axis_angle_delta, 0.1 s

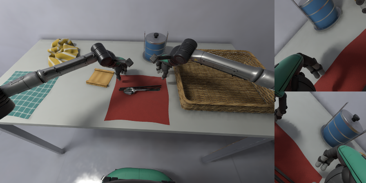R 581 -94 59, -1 0 -100, 96 26 -1, 33, tips 15 23 124, 24 71 126, 6 71 125, -10 40 66, -21 39 60. L 591 116 32, 0 1 -100, -96 26 1, 37, tips 15 -21 124, 24 -72 126, 6 -73 126, -10 -41 66, -21 -39 59. Base. Head 3 46. Camera 125 4 490, 62 4 -79, 5 -100 -1

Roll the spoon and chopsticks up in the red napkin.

right position: 0.3 0.4 -2.6; rotation: 0.37 -0.91 -0.18 0.3; gripper: 3.3; thumb: 0.0 0.0 0.0; middle: 0.0 0.0 0.0; ring: 0.0 0.0 -0.1; little: -0.1 0.0 0.0
left position: 0.0 0.1 -0.7; gripper: 3.7; thumb: 0.0 0.0 0.0; index: 0.0 0.0 0.0; middle: 0.0 0.0 0.0; ring: 0.0 0.0 0.0; little: 0.0 0.0 -0.1
